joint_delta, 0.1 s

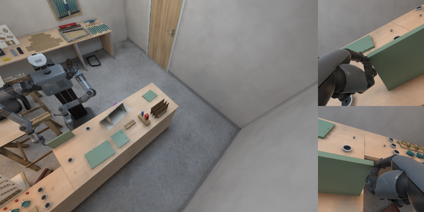R joints -24 88 -24 117 10 -20 99, 447 -386 149, 9 28 -96, 96 -28 1, 0, tips 35 77 95, 29 110 121, 6 40 65, -13 37 60. L joints 61 21 -103 107 8 -83 129, 428 -125 139, 14 -20 -97, -99 -10 -12, 0, tips 36 -77 95, 30 -110 121, 6 -40 65, -13 -38 59. Torso joints 757. Base. Camera 1471 118 1700, -35 43 -83, 63 76 13

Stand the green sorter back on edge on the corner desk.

R595495429484542499460500t500500500i499494502m500500500r500500500 L510508511479502543477500t499500501i500497499m500500500r500501500 B500500500
